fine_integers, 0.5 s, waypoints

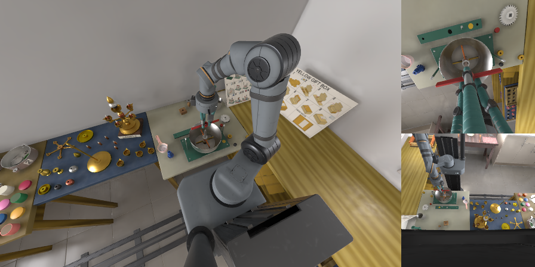R 402 -47 224, 0 0 -100, 50 -87 0, 27. Base. Head -22 58. Camera 4 143 821, 49 -20 -85, -37 -93 0
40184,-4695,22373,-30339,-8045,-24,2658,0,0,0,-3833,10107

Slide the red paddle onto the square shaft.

39292,-4580,19204,-30310,-8175,-18,1977,2,21,0,-3812,10080
